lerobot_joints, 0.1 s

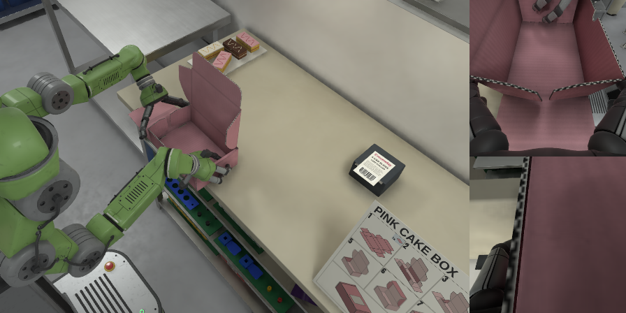R joints -10 -36 55 82 10 -68 -59, 549 -145 911, 71 0 -71, 1 100 1, 26, tips 18 -16 146, 18 26 145, -18 18 145, -18 -16 145. L joints 12 -1 69 16 88 -117 27, 530 100 915, -1 -77 -64, -100 1 0, 126, tips 19 101 127, 18 -103 128, -18 -102 128, -18 103 128. Torso joints 757. Base. Camera 64 -734 1958, 41 45 -79, 75 -66 2
{"right_j1.pos": -10.0, "right_j2.pos": -35.8, "right_j3.pos": 55.5, "right_j4.pos": 82.1, "right_j5.pos": 10.1, "right_j6.pos": -67.7, "right_j7.pos": -58.8, "right_grip.pos": 20, "right_thumb_x.pos": 17.8, "right_thumb_y.pos": -16.0, "right_thumb_z.pos": 145.8, "right_index_x.pos": 18.4, "right_index_y.pos": 25.6, "right_index_z.pos": 145.0, "right_middle_x.pos": -18.4, "right_middle_y.pos": 17.6, "right_middle_z.pos": 144.6, "right_ring_x.pos": -18.4, "right_ring_y.pos": -15.9, "right_ring_z.pos": 145.2, "left_j1.pos": 11.5, "left_j2.pos": -1.3, "left_j3.pos": 69.2, "left_j4.pos": 15.6, "left_j5.pos": 88.0, "left_j6.pos": -117.3, "left_j7.pos": 26.8, "left_grip.pos": 100, "left_thumb_x.pos": 19.0, "left_thumb_y.pos": 100.6, "left_thumb_z.pos": 127.2, "left_index_x.pos": 18.4, "left_index_y.pos": -103.2, "left_index_z.pos": 128.0, "left_middle_x.pos": -18.4, "left_middle_y.pos": -102.3, "left_middle_z.pos": 128.5, "left_ring_x.pos": -18.4, "left_ring_y.pos": 102.7, "left_ring_z.pos": 128.2, "t1.pos": 756.7, "forward.pos": 0.0, "left.pos": 0.0, "turn_left.pos": 0.0}

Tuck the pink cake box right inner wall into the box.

{"right_j1.pos": -10.0, "right_j2.pos": -36.1, "right_j3.pos": 53.7, "right_j4.pos": 82.2, "right_j5.pos": 7.9, "right_j6.pos": -64.3, "right_j7.pos": -59.3, "right_grip.pos": 21, "right_thumb_x.pos": 17.8, "right_thumb_y.pos": -17.0, "right_thumb_z.pos": 145.8, "right_index_x.pos": 18.4, "right_index_y.pos": 26.6, "right_index_z.pos": 145.0, "right_middle_x.pos": -18.4, "right_middle_y.pos": 18.6, "right_middle_z.pos": 144.6, "right_ring_x.pos": -18.4, "right_ring_y.pos": -16.9, "right_ring_z.pos": 145.2, "left_j1.pos": 11.4, "left_j2.pos": -1.0, "left_j3.pos": 69.2, "left_j4.pos": 15.5, "left_j5.pos": 88.0, "left_j6.pos": -117.3, "left_j7.pos": 27.0, "left_grip.pos": 100, "left_thumb_x.pos": 19.0, "left_thumb_y.pos": 101.3, "left_thumb_z.pos": 126.6, "left_index_x.pos": 18.4, "left_index_y.pos": -102.5, "left_index_z.pos": 128.6, "left_middle_x.pos": -18.4, "left_middle_y.pos": -102.6, "left_middle_z.pos": 128.3, "left_ring_x.pos": -18.4, "left_ring_y.pos": 102.8, "left_ring_z.pos": 128.2, "t1.pos": 755.6, "forward.pos": 0.1, "left.pos": 0.1, "turn_left.pos": 0.0}
